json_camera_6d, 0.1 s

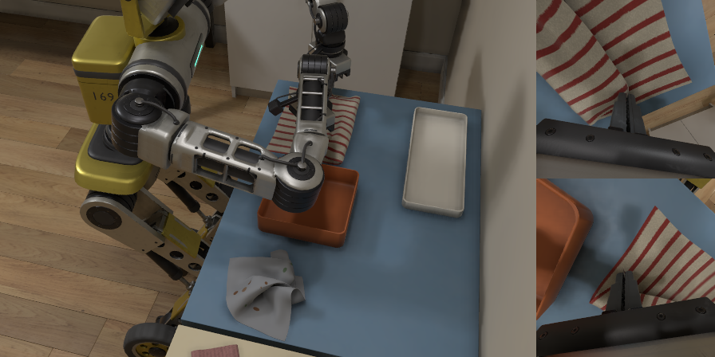R 95 -79 1330, 1 68 73, -52 -62 59, 2. L 147 -220 1461, 1 69 73, -55 -61 58, 2. Base. Camera 939, -1 -69 -73
{"right": {"position": [0.095, -0.079, 1.330], "rotation": [-0.857, 0.380, -0.348, -0.516, -0.623, 0.588], "gripper": 0.002}, "left": {"position": [0.147, -0.220, 1.461], "rotation": [-0.838, 0.401, -0.370, -0.546, -0.605, 0.580], "gripper": 0.002}, "base": [0.000, 0.000, 0.000]}

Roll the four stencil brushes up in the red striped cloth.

{"right": {"position": [0.095, -0.078, 1.330], "rotation": [-0.858, 0.380, -0.346, -0.514, -0.621, 0.592], "gripper": 0.001}, "left": {"position": [0.146, -0.219, 1.462], "rotation": [-0.837, 0.401, -0.372, -0.547, -0.605, 0.578], "gripper": 0.002}, "base": [0.000, 0.000, 0.000]}
